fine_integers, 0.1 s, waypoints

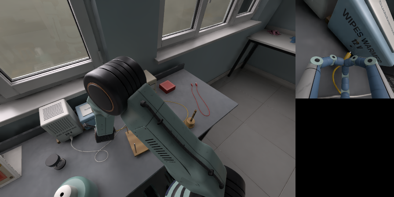R 525 176 37, 68 -1 -73, 23 -94 23, 1, tips 0 -10 133, 5 3 131, -8 6 133. Base. Camera 41 165 720, 56 -39 -74, -57 -82 0
52547,17631,3709,27698,4624,10842,146,0,-1034,13263,519,260,13058,-788,624,13310,0,0,0

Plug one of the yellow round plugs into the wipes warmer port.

53228,18603,3913,27873,4474,10684,0,0,-664,13045,222,86,12861,-192,128,12812,-30,21,2
